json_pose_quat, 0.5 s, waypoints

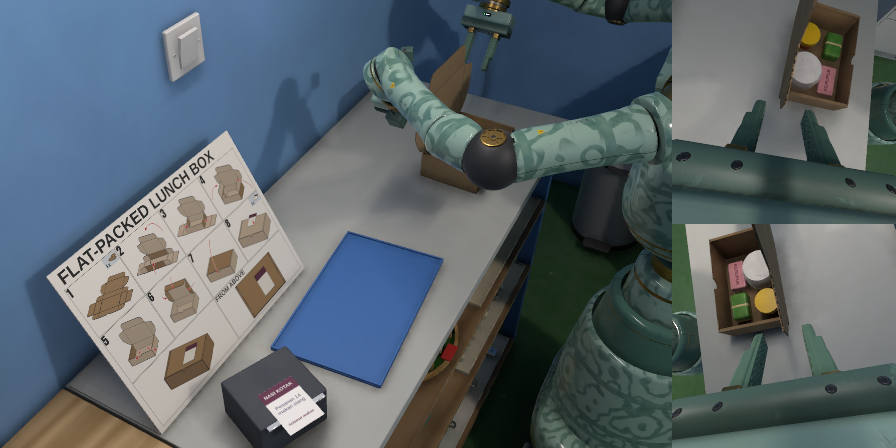R 556 -148 161, 1 59 -81, 100 -1 0, 41. L 562 162 164, -1 -58 -81, -100 2 1, 42. Base. Camera 60 1347 971, 38 -66 -64, -87 -50 0
{"right": {"position": [0.556, -0.148, 0.161], "rotation": [0.218, -0.675, -0.669, -0.222], "gripper": 0.041}, "left": {"position": [0.562, 0.162, 0.164], "rotation": [0.221, 0.668, -0.678, 0.213], "gripper": 0.042}, "base": [0.000, 0.000, 0.000]}

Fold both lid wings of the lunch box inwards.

{"right": {"position": [0.554, -0.133, 0.138], "rotation": [0.209, -0.697, -0.648, -0.227], "gripper": 0.001}, "left": {"position": [0.563, 0.140, 0.136], "gripper": 0.002}, "base": [0.000, 0.000, 0.001]}
